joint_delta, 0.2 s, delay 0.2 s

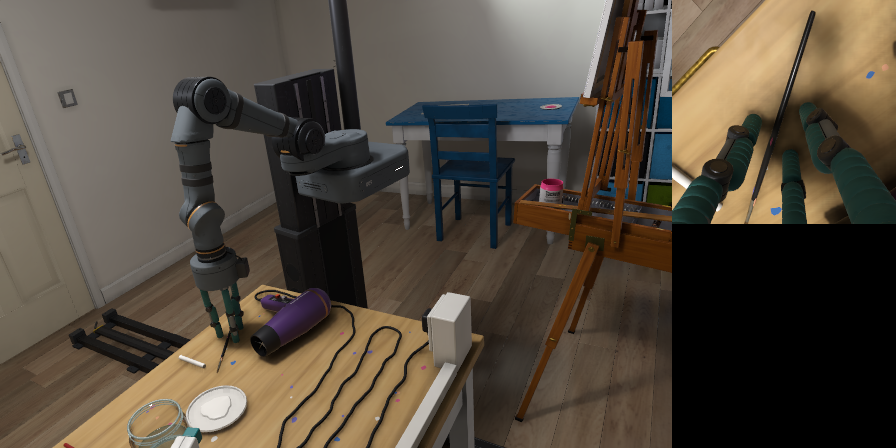R joints 89 -3 52 121 -3 8 -101, 78 -470 15, 0 0 -100, -22 97 0, 42. Torso joints 790. Base. Camera 984 -939 673, -67 63 -40, 72 68 -13

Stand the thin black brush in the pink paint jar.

R500500502500502496500497 B500500500
